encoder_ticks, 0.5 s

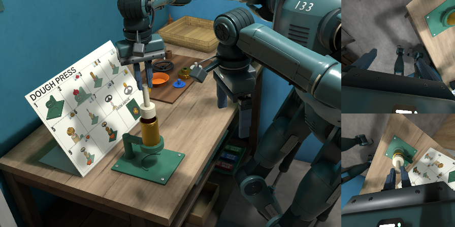R joints 98 4 -83 62 -86 100 146, 528 9 278, 0 0 -100, 100 4 0, 15. L joints 99 57 -80 120 -77 102 -116, 377 225 275, 0 0 -100, 0 -100 0, 110. Torso joints 389. Base. Camera 660 873 767, -18 -81 -56, -96 27 -8
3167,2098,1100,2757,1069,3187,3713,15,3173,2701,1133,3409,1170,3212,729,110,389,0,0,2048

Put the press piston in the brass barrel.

3154,2106,1094,2768,1062,3175,3715,0,3173,2701,1133,3409,1170,3212,729,110,389,0,0,2048
